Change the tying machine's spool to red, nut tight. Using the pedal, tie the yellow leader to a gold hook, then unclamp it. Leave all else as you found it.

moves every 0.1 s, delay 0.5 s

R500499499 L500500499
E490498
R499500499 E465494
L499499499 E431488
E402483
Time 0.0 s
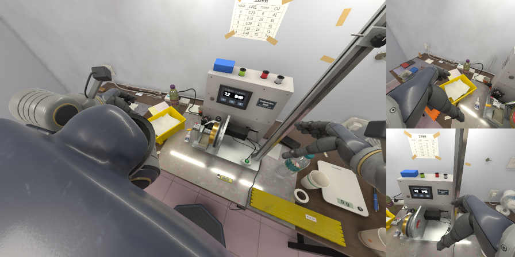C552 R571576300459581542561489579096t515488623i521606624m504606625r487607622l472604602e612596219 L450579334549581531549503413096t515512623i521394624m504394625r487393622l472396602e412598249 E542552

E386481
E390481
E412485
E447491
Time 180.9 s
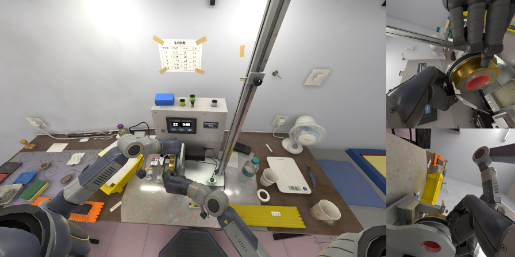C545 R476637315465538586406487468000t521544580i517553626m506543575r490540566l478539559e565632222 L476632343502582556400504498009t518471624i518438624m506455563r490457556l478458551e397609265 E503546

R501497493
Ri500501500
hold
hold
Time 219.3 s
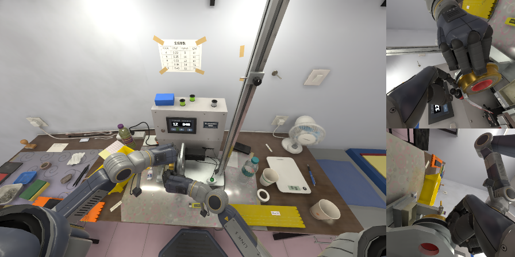C545 R475636315461536585408485464000t521544580i518545623m506543575r490540566l478539559e564632224 L476623333503565576400506499001t502465624i529444626m507455569r491459562l478459556e394611248 E503546

Lt501485497i501515496
Lt498486497i502514496
Li502514496
Lt498487497
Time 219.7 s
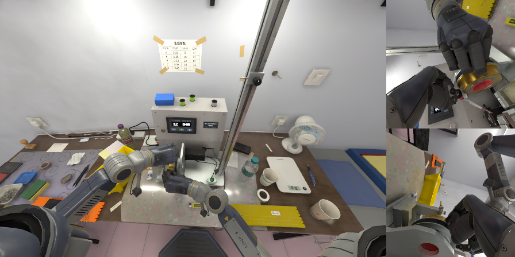C545 R475636315461536585408485464000t521544580i518545623m506543575r490540566l478539559e564632224 L476623333503565576400505499011t514472625i517437626m507455569r491459562l478459556e394611248 E503546

Lt498486496i503514495
Lt499485496i504514495
Lt499484496i504515495
Lt500484497
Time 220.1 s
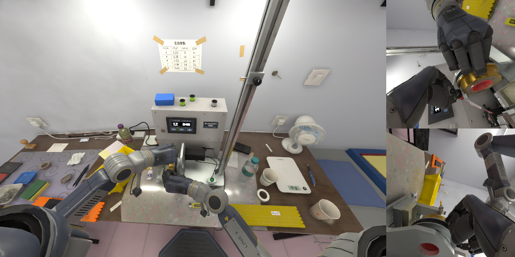C545 R475636315461536585408485464000t521544580i518545623m506543575r490540566l478539559e564632224 L476623333503565576400505499005t515468624i516441625m507455569r491459562l478459556e394611248 E503546

Lt501484497i500515495
Li499515495
Lt498498500i503503499
Lt496500500i504501499
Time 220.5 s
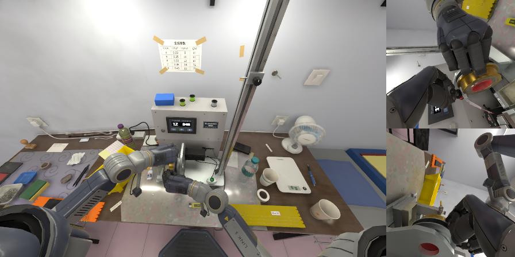C545 R475636315461536585408485464000t521544580i518545623m506543575r490540566l478539559e564632224 L476623333503565576400505499003t511467624i520442626m507455569r491459562l478459556e394611248 E503546

Lt496502500i505499499
Lt499503500i502497500
Lt504506500i496494500
Lt510507500i490493500
